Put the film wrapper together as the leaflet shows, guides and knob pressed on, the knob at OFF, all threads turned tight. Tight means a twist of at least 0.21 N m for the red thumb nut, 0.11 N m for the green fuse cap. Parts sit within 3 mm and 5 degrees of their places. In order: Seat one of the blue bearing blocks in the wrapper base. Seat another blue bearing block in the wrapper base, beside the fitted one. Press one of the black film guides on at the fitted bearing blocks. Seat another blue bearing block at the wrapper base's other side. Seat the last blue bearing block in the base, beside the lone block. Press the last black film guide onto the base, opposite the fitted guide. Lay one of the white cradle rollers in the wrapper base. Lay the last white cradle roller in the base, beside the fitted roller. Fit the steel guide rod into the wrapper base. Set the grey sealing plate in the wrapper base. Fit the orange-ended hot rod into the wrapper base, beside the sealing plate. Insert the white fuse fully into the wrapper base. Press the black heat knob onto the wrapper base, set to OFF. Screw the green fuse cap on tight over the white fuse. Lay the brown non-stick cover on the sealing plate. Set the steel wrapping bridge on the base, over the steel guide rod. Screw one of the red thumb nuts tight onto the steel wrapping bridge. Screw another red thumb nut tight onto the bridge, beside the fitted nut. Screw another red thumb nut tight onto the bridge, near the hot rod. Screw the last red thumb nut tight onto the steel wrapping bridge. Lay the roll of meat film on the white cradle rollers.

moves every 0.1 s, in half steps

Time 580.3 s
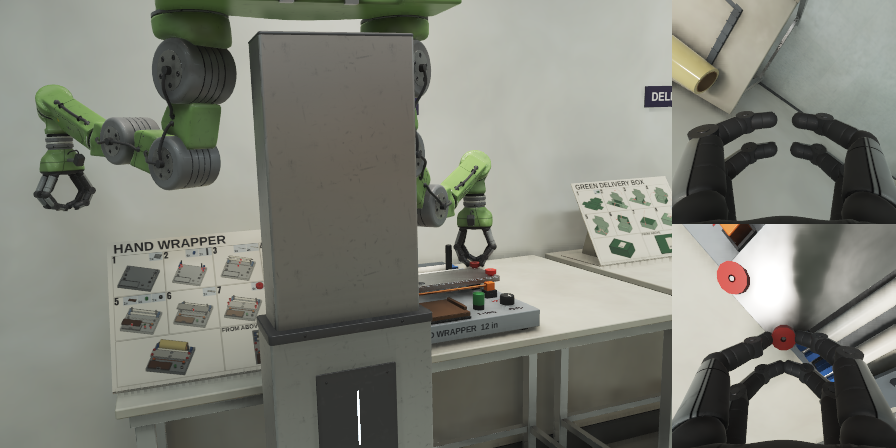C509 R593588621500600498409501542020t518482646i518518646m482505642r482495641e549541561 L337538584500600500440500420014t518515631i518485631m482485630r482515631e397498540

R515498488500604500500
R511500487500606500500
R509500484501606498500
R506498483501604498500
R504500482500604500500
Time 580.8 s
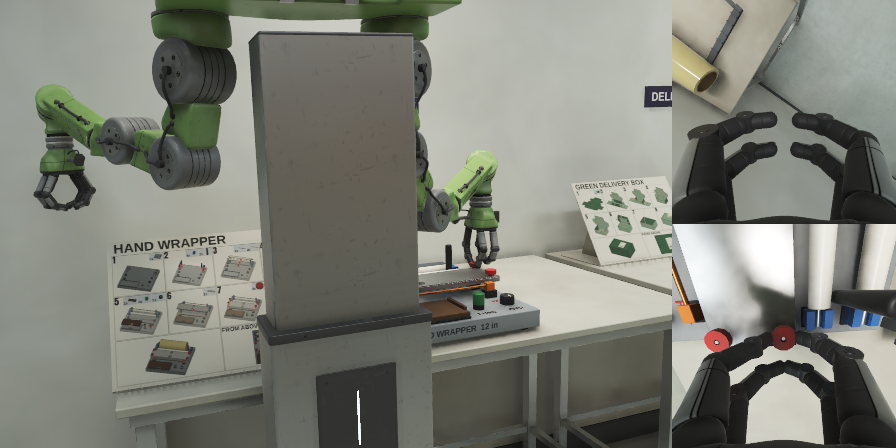C509 R596588618499600499473501596020t518482646i518518646m482505642r482495641e550544559 L338538584500600500440500420014t518515631i518485631m482485630r482515631e397498540

R500500481500604500500
R497500482500606500500
R495500484500606500500i499469485
R492500485500604500500i499469485
R489500488500604500500i499469485
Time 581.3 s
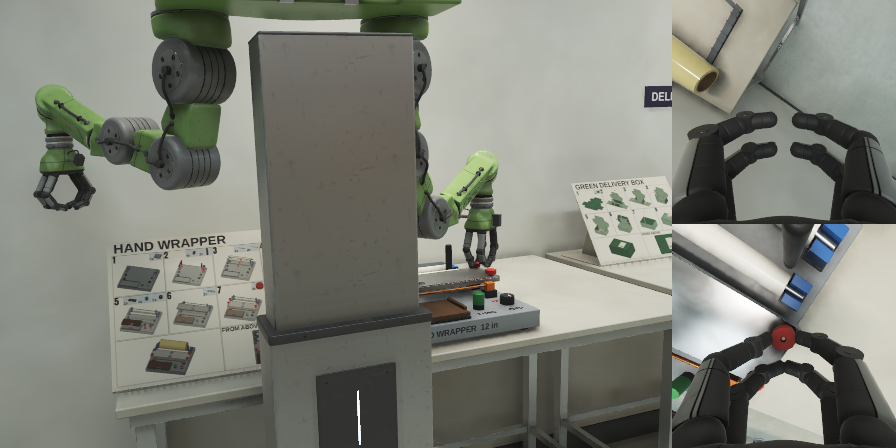C509 R594588614499600500571501570020t518482646i518518646m482505642r482495641e548547557 L337538584500600500440500420014t518515631i518485631m482485630r482515631e397498540

R489500490500594500500i499469485
R490500492500574500500i498469485
R495500496500546500500i498469485
R499500497500520500500t501518492i498473487m500486493r500514493
Rt501511496i498482493m500495498r500505498
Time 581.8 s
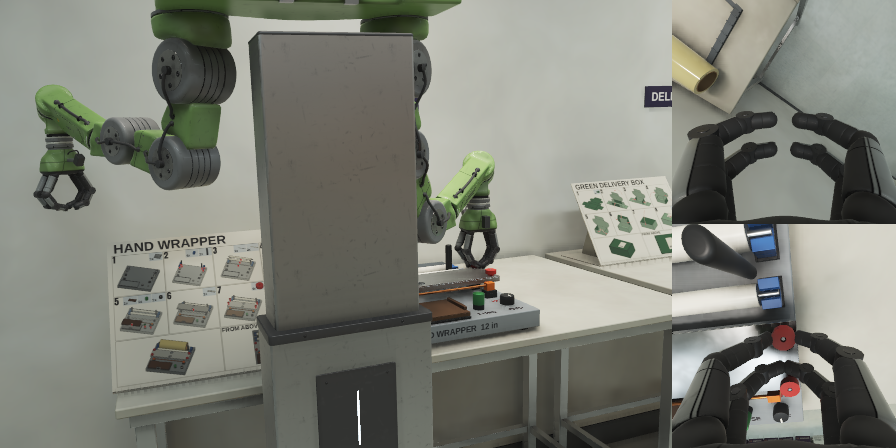C509 R592588612499600501598501521020t518482646i518518646m482505642r482495642e547549555 L337538584500600500440500420014t518515631i518485631m482485630r482515631e397498540

R501500498t501513495i498480492m500493497r500507497
Rt500509497i498486495m500499500r500501500
Rt500505499i499493498
Rt500501500i500499500m500499500r500501500
Rt500500499i500501500m500500499r500500499
Rt500499499m500501499r500499499
Rt500498499i500501499m500502499r500498499
Rt500497500i500502500m500503500r500497500
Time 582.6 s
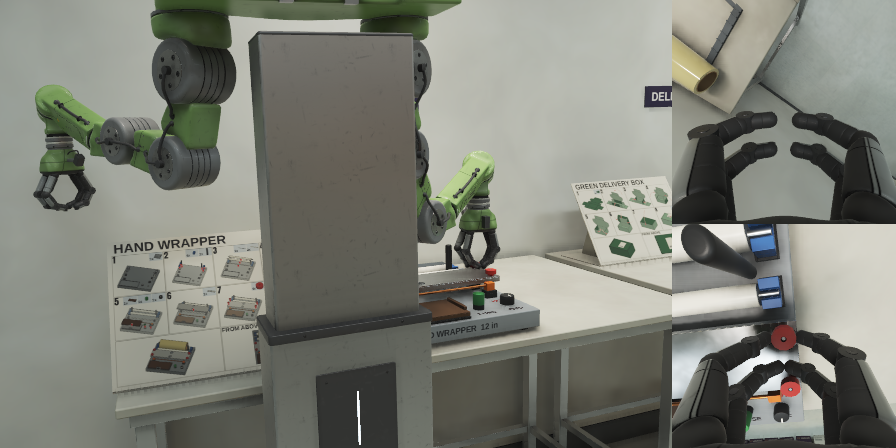C509 R592588612499600501598501521025t518479646i518521646m482508642r482492642e547549555 L337538584500600500440500420014t518515631i518485631m482485630r482515631e397498540

Rt500492501i500508500m500514503r500486503
Rt500494501m500516504r500484504
Rt500496501i500505501m500515504r500485504
Rm500509502r500491502
R503498499500490500500m500505501r500495501
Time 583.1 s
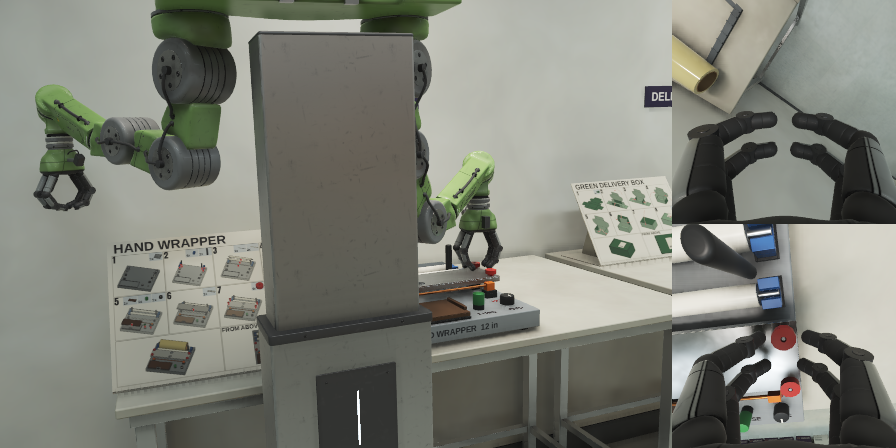C509 R592589612499600501598501521039t518472647i518528647m482524646r482476646e547549555 L338538584500600500440500420014t518515631i518485631m482485630r482515631e397498540

R506498500500468500500
R510500501500442500500m500502500
R513500504500416500500
R512498508500400500500
R511498510500396500500r500499500
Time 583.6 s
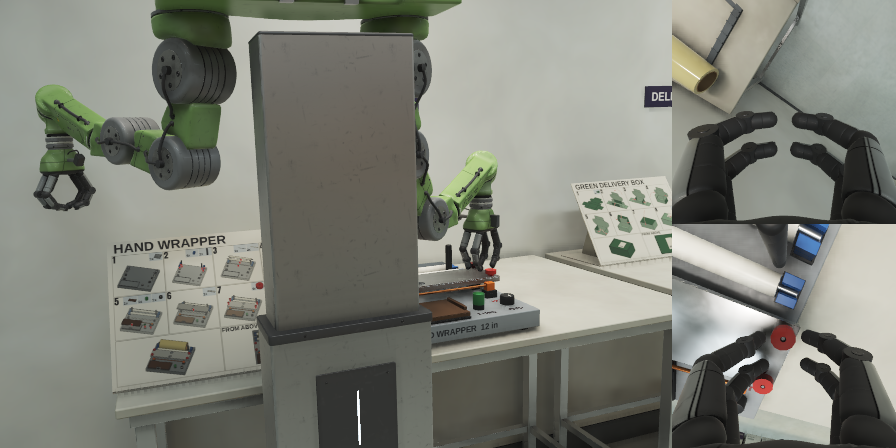C509 R595588614499600500569501572039t518472647i518527647m482527646r482473646e549547557 L338538584500600500440500420014t518515631i518485631m482485630r482515631e397498540

R509498511499396502500
R506498515499396502500
R501500515500394500500
R499500515500394500500
R497498514500396500500
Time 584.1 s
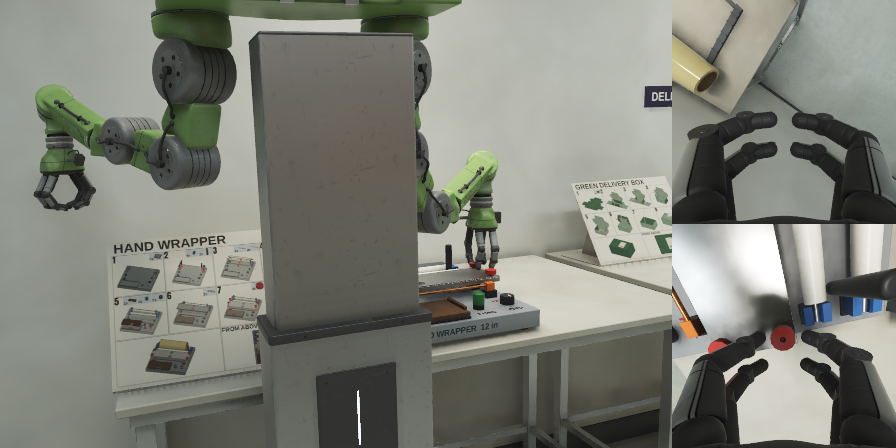C509 R596589617499600499489501599039t518472647i518527647m482527646r482473646e550544560 L338538584500600500440500420014t518515631i518485631m482485630r482515631e397498540

R494498513502396501500
R491500509502396501500
R489500507500396500500
R487498506500394500500
R484498503500394500500
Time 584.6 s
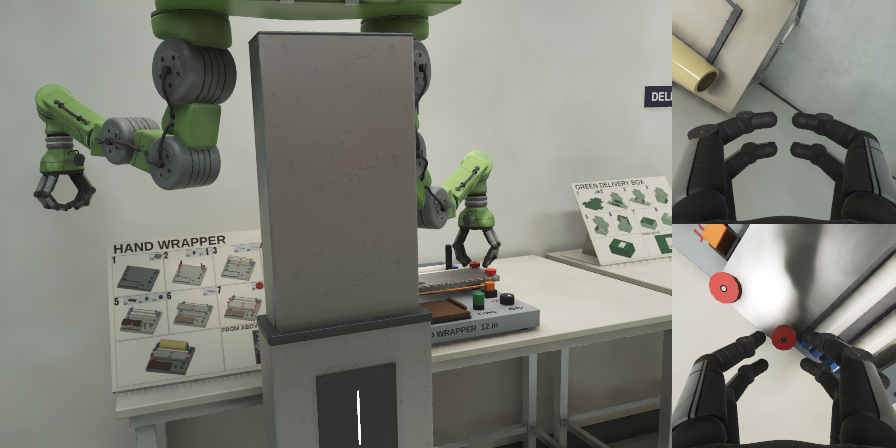C509 R593588621500600498408501539039t518472647i518527647m482527646r482473646e549542561 L338538584500600500440500420014t518515631i518485631m482485630r482515631e397498540

R483498501500396500500
R484500497500396500500
R485500495500396500500
R488498492500396500500
R489498490500396500500
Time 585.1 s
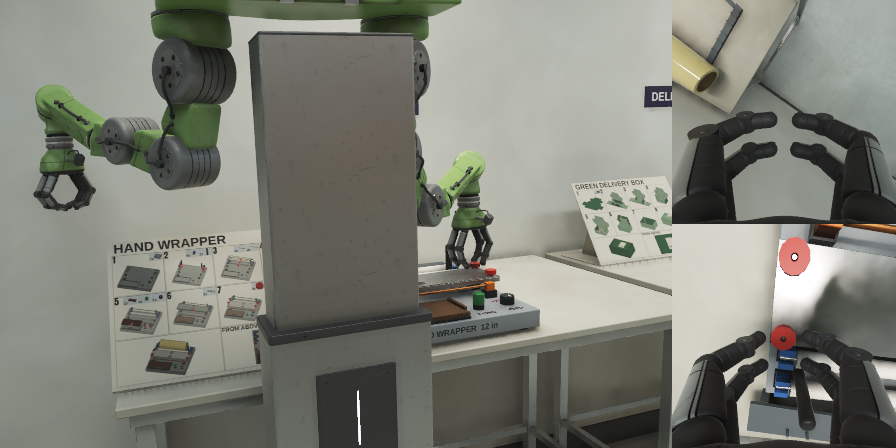C509 R589588621502600499411501455039t518472647i518527647m482527646r482473646e546540558 L337538584500600500440500420014t518515631i518485631m482485630r482515631e397498540

R490500486500394500500
R492500485500394500500
R495500484500396500500
R497500482500396500500
R502500482500394500500
